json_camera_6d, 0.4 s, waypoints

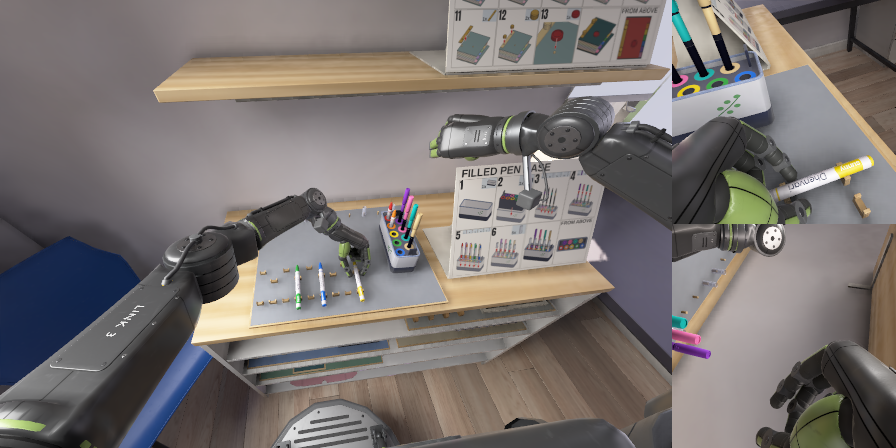R 239 -159 530, 10 -17 98, -99 -9 8, 8, tips 20 27 125, 21 61 126, 5 39 109, -9 34 64, -20 35 59. L 54 128 657, 7 95 31, -99 10 -9, 5, tips 21 -30 125, 21 -64 126, 5 -37 69, -9 -34 64, -20 -36 59. Base. Camera 586, 0 -70 -72
{"right": {"position": [0.239, -0.159, 0.530], "rotation": [-0.075, 0.981, 0.178, -0.992, -0.091, 0.083], "gripper": 0.008, "thumb": [0.020, 0.027, 0.125], "index": [0.021, 0.061, 0.126], "middle": [0.005, 0.039, 0.109], "ring": [-0.009, 0.034, 0.064], "little": [-0.020, 0.035, 0.059]}, "left": {"position": [0.054, 0.128, 0.657], "rotation": [0.111, 0.304, -0.946, -0.992, 0.097, -0.085], "gripper": 0.005, "thumb": [0.021, -0.030, 0.125], "index": [0.021, -0.064, 0.126], "middle": [0.005, -0.037, 0.069], "ring": [-0.009, -0.034, 0.064], "little": [-0.020, -0.036, 0.059]}, "base": [0.000, 0.000, 0.000]}

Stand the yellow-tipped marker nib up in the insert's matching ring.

{"right": {"position": [0.240, -0.159, 0.531], "rotation": [-0.073, 0.981, 0.180, -0.993, -0.089, 0.083], "gripper": 0.008, "thumb": [0.020, 0.027, 0.124], "index": [0.021, 0.060, 0.125], "middle": [0.005, 0.039, 0.109], "ring": [-0.009, 0.035, 0.064], "little": [-0.019, 0.034, 0.060]}, "left": {"position": [0.055, 0.128, 0.657], "rotation": [0.111, 0.306, -0.946, -0.992, 0.097, -0.086], "gripper": 0.000, "thumb": [0.022, -0.042, 0.123], "index": [0.021, -0.058, 0.124], "middle": [0.005, -0.037, 0.069], "ring": [-0.009, -0.033, 0.065], "little": [-0.019, -0.035, 0.059]}, "base": [0.000, 0.000, 0.000]}
